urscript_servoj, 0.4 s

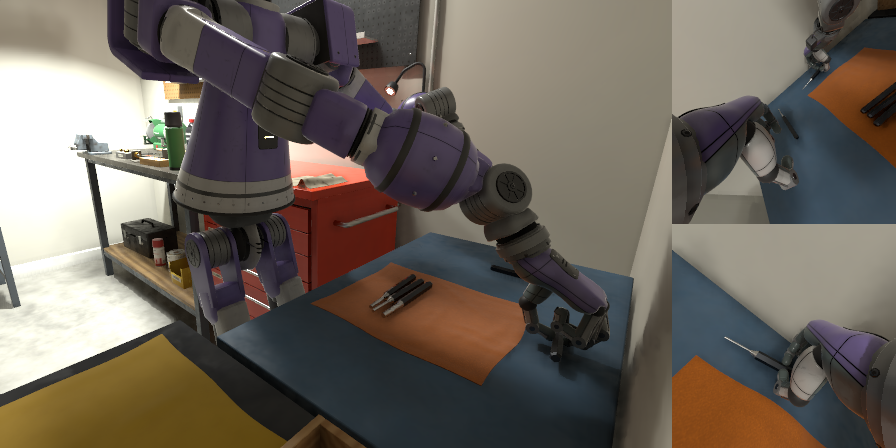R joints 75 0 -97 36 49 -40 55, 619 6 866, 0 0 -100, 100 9 0, 2, tips 18 34 106, 19 56 108, 7 44 66, -10 42 58. L joints 19 55 -22 129 37 -74 35, 388 230 987, -1 0 -100, -99 17 1, 26, tips 17 -18 107, 16 -75 107, 6 -44 74, -10 -40 66. Torso joints 533. Base. Camera 656 -509 1156, -61 74 -28, 77 64 1
servoj([1.3131, -0.0038, -1.7014, 0.6262, 0.8497, -0.6915, 0.9567]) # right
rq_move(251) # right
set_thumb([0.018, 0.034, 0.106]) # right
set_index([0.019, 0.056, 0.108]) # right
set_middle([0.007, 0.044, 0.066]) # right
set_ring([-0.010, 0.042, 0.058]) # right
servoj([0.3345, 0.9675, -0.3868, 2.2466, 0.6395, -1.2862, 0.6183]) # left
rq_move(186) # left
set_thumb([0.017, -0.018, 0.107]) # left
set_index([0.016, -0.075, 0.107]) # left
set_middle([0.006, -0.044, 0.074]) # left
set_ring([-0.010, -0.040, 0.066]) # left
set_torso([0.533])
set_base([0.000, 0.000, 0.0000])

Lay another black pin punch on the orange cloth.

servoj([1.3847, 0.1821, -1.6867, 1.0584, 0.8069, -0.9368, 1.1247]) # right
rq_move(255) # right
set_thumb([0.018, 0.039, 0.103]) # right
set_index([0.020, 0.048, 0.104]) # right
set_middle([0.007, 0.044, 0.067]) # right
set_ring([-0.010, 0.042, 0.059]) # right
servoj([0.3353, 0.9675, -0.3871, 2.2467, 0.6397, -1.2872, 0.6185]) # left
rq_move(185) # left
set_index([0.016, -0.076, 0.108]) # left
set_ring([-0.010, -0.040, 0.065]) # left
set_base([0.000, 0.000, -0.0001])
